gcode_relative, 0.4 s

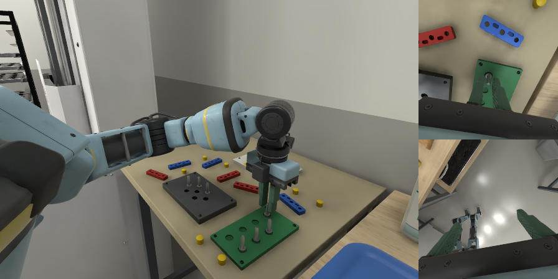R 415 -379 296, 0 0 -100, 0 -100 0, 110. L 454 457 44, -1 0 -100, 58 -82 0, 17. Base. Camera 317 -4 388, 0 93 -36, 100 -1 -2

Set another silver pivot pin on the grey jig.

T2 G91 G1 X-0.1 Y0.1 Z0.9 A0.0 B0.0 C0.0 S0.0
